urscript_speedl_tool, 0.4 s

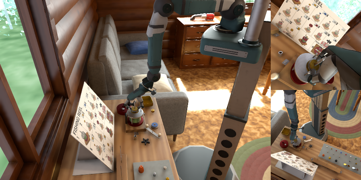R -17 736 933, 1 100 -10, -100 1 -3, 20, tips 17 22 107, 17 69 108, 7 43 74. Base. Camera 839, -1 54 84, 100 1 0

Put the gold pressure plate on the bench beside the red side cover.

speedl(in_tool([0.000, 0.000, 0.000, 0.00, 0.00, 0.00]), a=5)
rq_move(245)
set_thumb([-0.002, -0.004, -0.005])
set_index([0.001, -0.007, -0.007])
set_middle([0.000, 0.000, -0.008])
set_base([0.000, 0.000, 0.000])
